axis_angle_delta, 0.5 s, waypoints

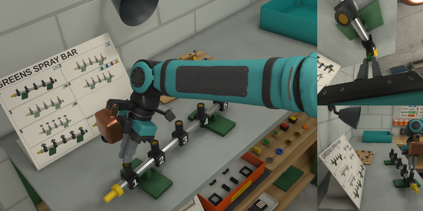R 492 274 138, -4 49 -87, -100 -8 0, 11. Base. Camera -133 446 782, 72 -33 -61, -49 -87 -10

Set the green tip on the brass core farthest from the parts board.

position: -0.3 0.3 -0.3; rotation: 0.96 0.26 0.13 0.3; gripper: 1.0
base: 0.0 0.0 0.0
